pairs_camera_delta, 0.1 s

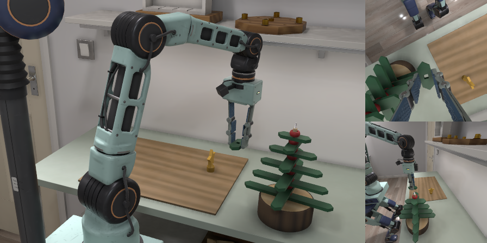R 163 51 1225, -2 92 38, -83 -23 51, 29. Base. Camera 746, 2 -93 -38

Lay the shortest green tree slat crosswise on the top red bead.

position x=+34 y=-34 z=-24 rotation rx=+0.1 ry=-0.9 rz=-0.4 grip=-9
